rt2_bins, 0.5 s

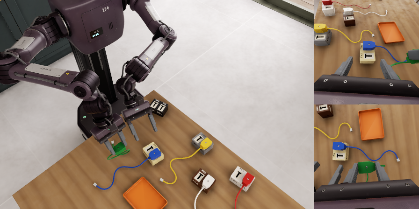R 627 -276 926, 39 1 -92, 3 -100 0, 44. L 628 -148 888, 71 -13 -69, -18 -98 1, 74. Camera 1100 -455 1816, -47 37 -80, 64 77 -2

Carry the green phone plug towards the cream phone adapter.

0 132 116 120 128 128 126 176 132 122 120 130 131 140 85
